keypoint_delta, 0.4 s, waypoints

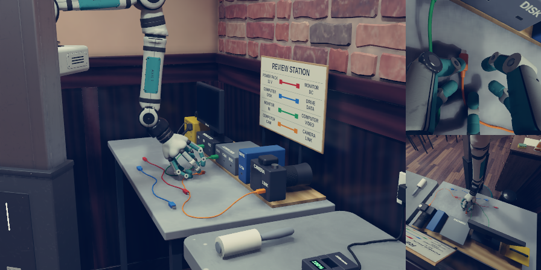R -32 521 1576, 63 77 6, -16 20 -97, 47, tips 0 -31 147, 30 -9 147, 18 25 146, -18 25 146, -31 -11 147. Base. Camera 550, 0 24 97, 100 1 0

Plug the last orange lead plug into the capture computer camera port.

R500492500500499505499500496t500500500i500500500m500500500r500500500l498500500 B500500500
